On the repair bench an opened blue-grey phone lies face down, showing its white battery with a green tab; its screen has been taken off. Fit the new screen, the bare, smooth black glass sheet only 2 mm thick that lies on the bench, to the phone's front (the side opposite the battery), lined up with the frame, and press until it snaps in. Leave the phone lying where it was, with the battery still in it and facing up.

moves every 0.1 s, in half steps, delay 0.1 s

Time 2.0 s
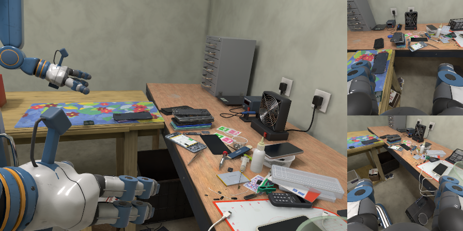C520 R477550319541542581590497456115t500428616i515570617m485570617e437492209 L425552454588538528530500405115t500572616i515429617m485429617e378454446

hold
R500504500 L500504500
R500514500e500514500 L500514500e500514500
R500526500e500528500 L500526500e500526500
R500538500e500538500 L500538500e500538500
R500548500e500548500 L500548500e499548502
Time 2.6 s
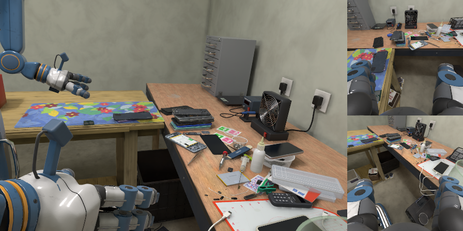C520 R477556319541542581590497456115t500428616i515570617m485570617e437498209 L425557454588538528530500405115t500572616i515429617m485429617e378460446

R500550500e498552499 L498550499e499552502
R500546500e498546499 L498546499e499546502
R498538499e500538500 L500538500e500540500
R498536499e500536500 L500536500e500536500
R500538500e500538500 L500538500e502538501
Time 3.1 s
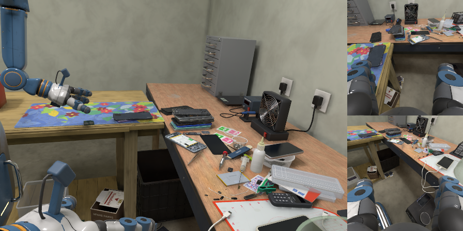C520 R477569319541542581590497456115t500428616i515570617m485570617e437510209 L425570454588538528530500405115t500572616i515429617m485429617e378472447

R500536500e502536501 L500536500e500536500
R500534500e502534501 L500536500e501536498
R500538500e500540500 L500540500e500540500
R500540500e500540500 L500538500e500540500
R500538500e500538500 L500538500e500538500
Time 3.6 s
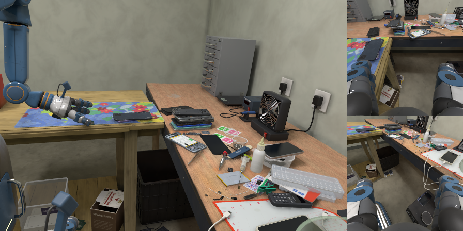C520 R477579319541542581590497456115t500428616i515570617m485570617e437521209 L425581454588538528530500405115t500572616i515429617m485429617e378483447

R500536500e500536500 L500536500e501536498
R500526500e503528499 L500528500e499528496
R500514500e502516501 L498512499
Re502504501 L498502499
hold
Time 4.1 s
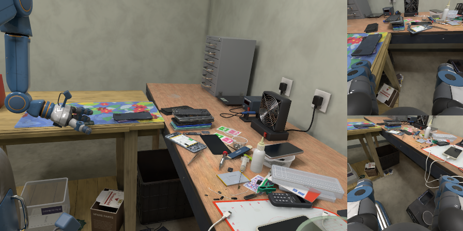C520 R477585319541542581590497456115t500428616i515570617m485570617e437527208 L425586454588538528530500405115t500572616i515429617m485429617e378489446

hold
hold
Li500501500m500501500
L503500499506502500500t500495500i500506500m500506500
L508502501514504502500t500488500i500512500m500512500
L519502500522508503500t500488500i500512500m500512500
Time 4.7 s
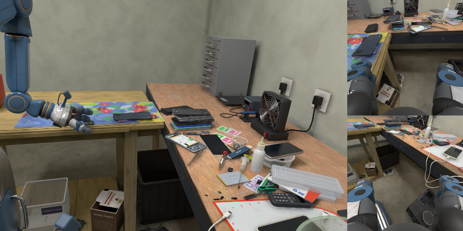C520 R477585319541542581590497456115t500428616i515570617m485570617e437527209 L425586454588538528530502405115t500571616i515431618m485431618e378489446

L530502499527510502500t500489499i500511499m500511499
L538504500528510503500t500490499i500511499m500511499
L546506500528508505500t500489500i500511500m500511500
L552508500528508505500t500488500i500512500m500512500
L557506500528508505500t500488500i500512500m500512500
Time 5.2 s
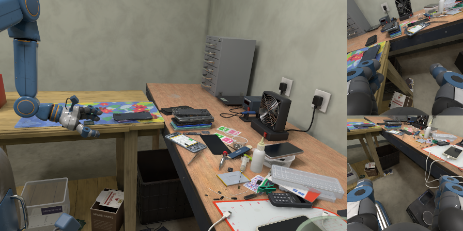C520 R477585319541542581590497456115t500428616i515570617m485570617e437527209 L436588454589533530520529406081t500553616i515450617m485450617e385494448

L557508500528508505500t500488500i500512500m500512500
L559508500528508503500t500488500i500512500m500512500
L559508500530508504500t500488500i500512500m500512500
L557508500530506506500t500488500i500512500m500512500
L555508499528506505500t500487500i500512500m500512500
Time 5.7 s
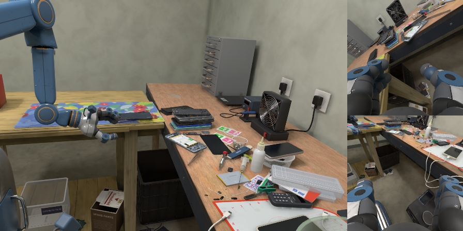C520 R477585319541542581590497456115t500428616i515570617m485570617e437527209 L450590455591529531512552416052t500538616i515464617m485464617e393498448

L554508501528506503500t500491500i500508500m500508500
L552510500528504503500t500493497i500506498m500506498
L552510502530504504500t500498500i500502500m500502500
L549510504530504504500t500497499i500502499m500502499
L547510505528504503500t500490496i500508497m500508497
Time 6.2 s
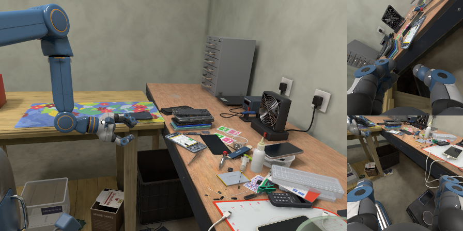C520 R477585319541542581590497456115t500428616i515570617m485570617e437527209 L467593455591522534505576435029t500526615i515475617m485475617e406506446

L545508504528502503500t500499500i500501500m500501500
L545508504530502504500t500498500i500502500m500502500
L542510506530502504500t500493497i500507498m500507498
L540510507530500504500t500502501i500499501m500499501
L538510506528500503500t500495497i500505498m500505498
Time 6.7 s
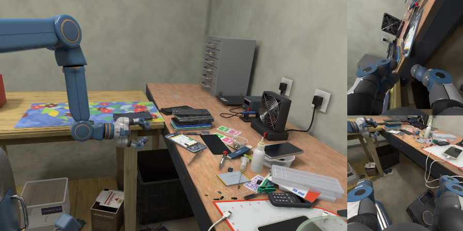C520 R477585319541542581590497456115t500428616i515570617m485570617e437527209 L480596457592515537501592460017t500519613i515480616m485480616e416513443

L536512506528500503500t500504503i500498502m500498502
L532512504531500502500t500499500i500501500m500501500
L526512504531500502500t500495498i500504498m500504498
L520512502527498502500t500503502i500498501m500498501
L516512503525498502500t500504502
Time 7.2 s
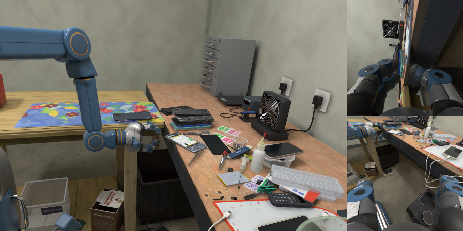C520 R477585319541542581590497456115t500428616i515570617m485570617e437527209 L488599458591507540499599485016t500519614i515481616m485481616e422520440

L510508501519498500500
L504506501510498501500i500498501m500498501
hold
hold
L513498506
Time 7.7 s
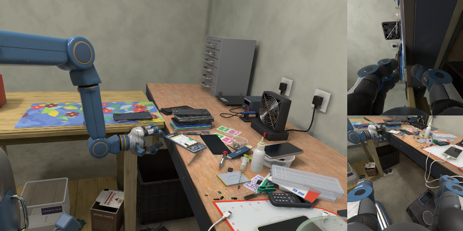C520 R477585319541542581590497456115t500428616i515570617m485570617e437527209 L490601459591502542498600499022t500523616i515479617m485479617e424524438

L525500513
L530500512
L528500511
L520500509
L511500506
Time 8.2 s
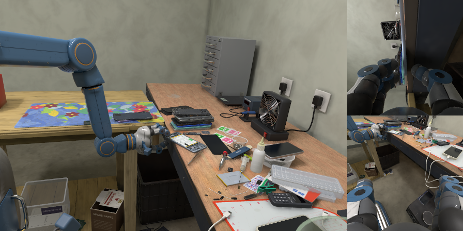C520 R477585319541542581590497456115t500428616i515570617m485570617e437527209 L497601461591502542498600499022t500523616i515479617m485479617e426526437

L505498504
hold
hold
Lt500497500i500502500m500502500
Lt500495500i500505500m500505500
hold
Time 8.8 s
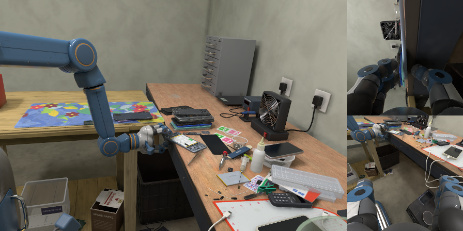C520 R477585319541542581590497456115t500428616i515570617m485570617e437527209 L498601462591502542498600499021t500522616i515479617m485479617e427526437

Lt500495500i500505500m500505500
Lt500495500i500505500m500505500
Lt500495500i500505501m500505501
Lt500495500i500507503m500507503
Lt500495500i500507502m500507502
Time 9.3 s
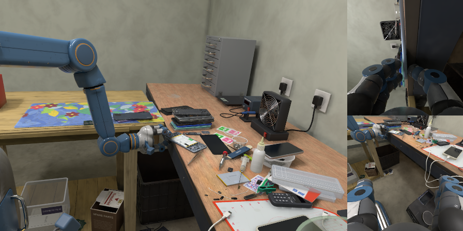C520 R477585319541542581590497456115t500428616i515570617m485570617e437527209 L498601462591502542498600499009t500516616i515485618m485485618e427526437

Lt500500499i500508500m500508500
Lt500499499i500506498m500506498
Lt500495497i500505497m500505497
Lt500490495i500506496m500507496
Lt500488493i500508495m500508495
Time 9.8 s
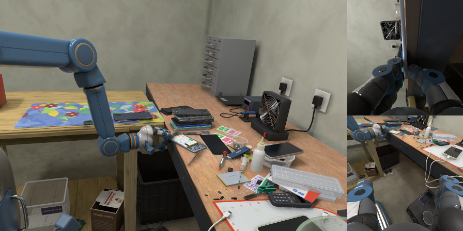C520 R477585319541542581590497456115t500428616i515570617m485570617e437527209 L498601462591502542498600499003t500515616i515489621m485489621e427526437

L494500498t500490494m500509495
L491500497
L486500498
L484500497
L484500497
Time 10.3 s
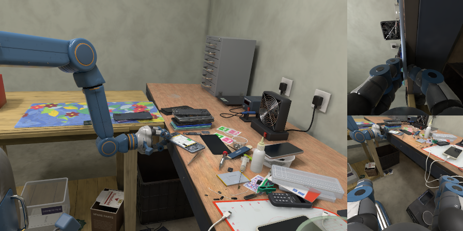C520 R477585319541542581590497456115t500428616i515570617m485570617e437527209 L496601462591502542498600499002t500512615i515489620m485488621e426525437

L484500497
L486498498
L490498499t500493496i500507497m500508496
L494500498t500498499i500502499m500503499
Lt500501500i500499499m500499499
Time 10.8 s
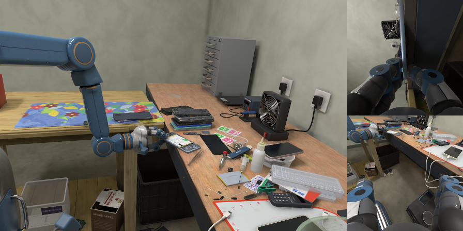C520 R477585319541542581590497456115t500428616i515570617m485570617e437527209 L493601461591502542498600499002t500513615i515488620m485488621e425525438

Lt500501500i500497498m500496499
Lt500502500i500495499m500497497
Lt500502500i500496498m500495499
Lt500505499i500495498m500495498
Lt500505500m500496499
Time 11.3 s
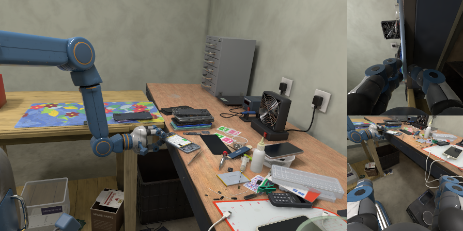C520 R477585319541542581590497456115t500428616i515570617m485570617e437527209 L493601461591502542498600499008t500515616i515485619m485485619e425525438

hold
hold
hold
L506500494
L515500488
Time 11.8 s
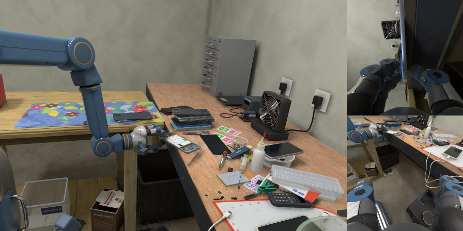C520 R477585319541542581590497456115t500428616i515570617m485570617e437527209 L493601461591502542498600499016t500520616i515482617m485482618e425525438

L521498482
L524498478500498500500
L521500480
L515500486500498500500
hold
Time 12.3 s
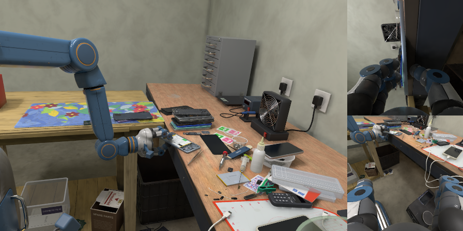C520 R477585319541542581590497456115t500428616i515570617m485570617e437527209 L499601456590502543498600499016t500520616i515481617m485482618e428526435

L501500498
hold
hold
L500498500t500497500i500502500m500503500
Lt500495500i500505500m500505500
Lt500495500m500506500
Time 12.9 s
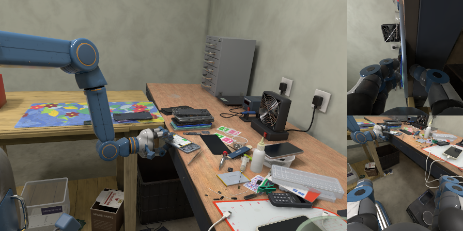C520 R477585319541542581590497456115t500428616i515570617m485570617e437527209 L499601455590502543498600499013t500518616i515483617m485483618e429526435

Lt500495500i500505501m500507503
Lt500495500i500506503m500507502
Lt500495500i500507502m500508500
L500496500t500500499i500508499m500508497
L503476497498500499500t500498499i500506498m500503499
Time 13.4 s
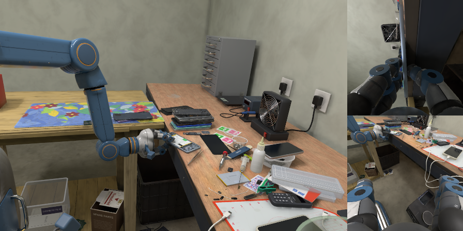C520 R477585319541542581590497456115t500428616i515570617m485570617e437527209 L499601455590502543498600499003t500514617i515488621m485488621e429525435

L506452494493502496500t500489493i500509495m500510495
R498498499 L514436482470506488500t500481487i500515491m500516491
L523432470448508479500t500477481i500520486m500522485
L525442462435510474500
L527456456430512475500t500479483
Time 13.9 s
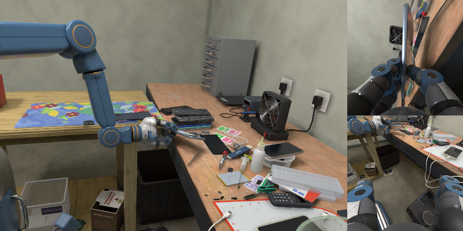C520 R477585319541542581590497456115t500428616i515570617m485570617e437527208 L503587450592503539509595471000t500512615i515490620m485490620e426514437

L526466454430512477500t500480484m500522486
L524472453428510481500
L521478450428510483500
L519482447428508483500
L518488447427508484500
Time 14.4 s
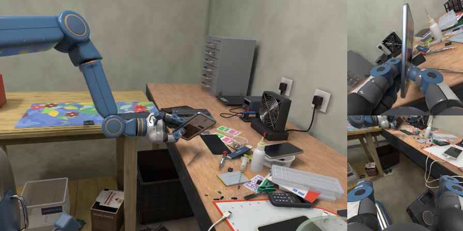C520 R477585319541542581590497456115t500428616i515570617m485570617e437527208 L510579436597507525519545413000t500511615i515490620m485490621e420510441

L516492446427508486500
L511496447426508488500
L510496444425506490500
L506500445426506495500
L504504444426506495500
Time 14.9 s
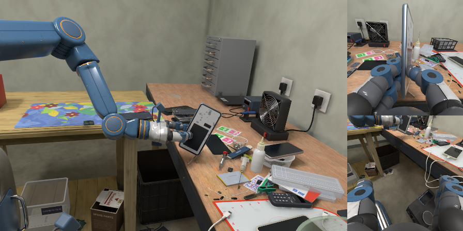C520 R477585319541542581590497456115t500428616i515570617m485570617e437527208 L513578420599511512514475404000t500511615i515489620m485490621e415515443

L504508444425504496500
L501512446425504498500
L497514446426504501500
L494518448425504503500
L494526449425502505500
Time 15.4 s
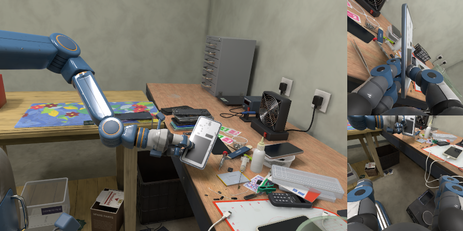C520 R477585319541542581590497456115t500428616i515570617m485570617e437527208 L514581407599514500512422439000t500511615i515489620m485490621e411526445

L492534453427502505500
L490542459432502507500
L489546469441500508500
L494540481465500505500
L497530491e495528490
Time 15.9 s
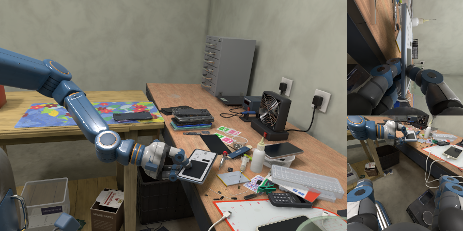C520 R477585319541542581590497456115t500428616i515570617m485570617e437527208 L512593396598518489517402498000t500511615i515489620m485490621e403548442

L499516497e499510496
L498504499500500500500e501502498
Le502498501
L500498500
hold
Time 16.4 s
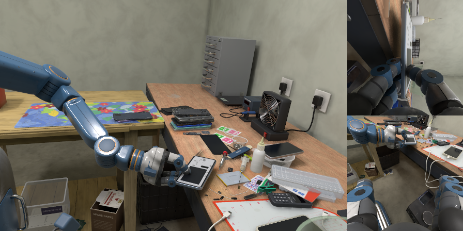C520 R477585319541542581590497456115t500428616i515570617m485570617e437527208 L511595395598518489518402498000t500511615i515489620m485490621e403549442

L501506498503502505500
L501516498504502508500m500523485
L502520501504502508500
R500500500 L500520500502502507500
L500512500
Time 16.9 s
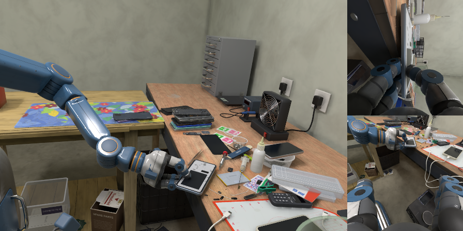C520 R477585319541542581590497456115t500428616i515570617m485570617e437527208 L512599395596524488523403496000t500511615i515489620m485490620e405548442

L501506498t500485489i500516490m500517490
Lt500494497i500506497m500506497
L500500500t500501500i500499499m500499500
Lt500501500i500496499m500498497
Lt500502499i500497497m500496498
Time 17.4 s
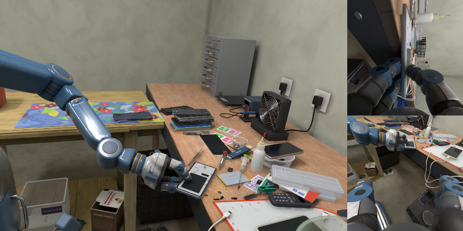C520 R477585319541542581590497456115t500428616i515570617m485570617e437527209 L512600395596524488524403496003t500513616i515487620m485488621e405548441

Lt500502500i500496499m500497497
Lt500506500i500493499m500494497
Lt500507500i500494498m500493497
Lt500505501i500497499
Lm500497500
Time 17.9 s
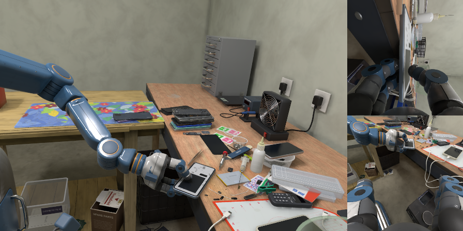C520 R477585319541542581590497456115t500428616i515570617m485570617e437527209 L512600395596524488524403496015t500519615i515481617m485482616e405548441

L496500501t500504500i500497500m500497501
L474500502t500509500i500492500m500492501
L454498506502498501500t500514500i500487500m500487501
L458492507513492506500t500517500i500483500m500483500
L475486505523486512500t500519500i500480500m500481500
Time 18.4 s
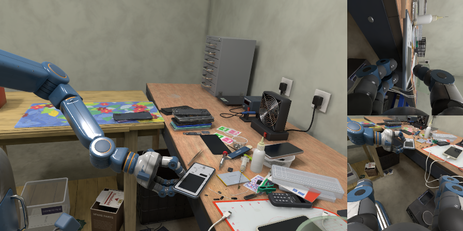C520 R477585319541542581590497456115t500428616i515570617m485570617e437527209 L504599396596526492526404492037t500531616i515472617m485471617e402545444

L490482505532484517500t500520500i500479500m500480500
L495480509535482520500t500520500i500479500m500479500
L498476514537482521500t500521500i500479500m500479500
L503472518537484523500t500521500i500480500m500479500
L507470523536488525500t500519499i500480499m500480499
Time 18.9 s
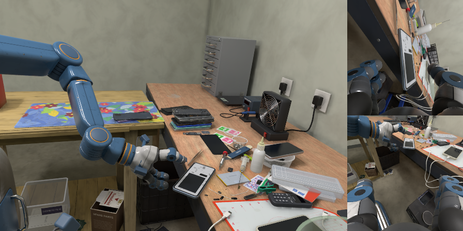C520 R477585319541542581590497456115t500428616i515570617m485570617e437527209 L503593399589542517545417468093t500559617i515443618m485443618e416528442

L510468528537492527500
L514468534537496527500
L520466542535500528500
L525466552533508528500
L531468559532514525500
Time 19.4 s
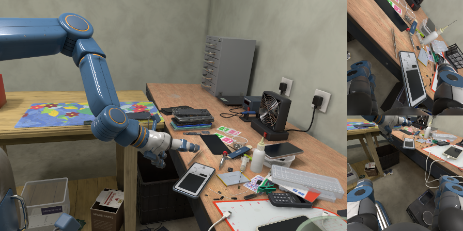C520 R477585319541542581590497456115t500428616i515570617m485570617e437527209 L508585410577554534563446444115t500572616i515429617m485429617e426506436

L538474565530520523500
L543478569529526520500
L545486574527530515500
L547494574525534513500
L551502574524536510500
